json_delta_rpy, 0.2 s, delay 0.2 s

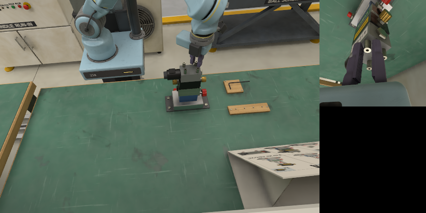R 413 421 215, 0 1 -100, 65 76 1, 15. Base. Camera 873 287 654, -56 -1 -83, 6 100 -5

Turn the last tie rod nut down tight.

{"arm": {"position": {"x": -2.6, "y": -0.4, "z": 0.5}, "rotation": {"roll": 0.0, "pitch": 0.0, "yaw": 25.7}}}
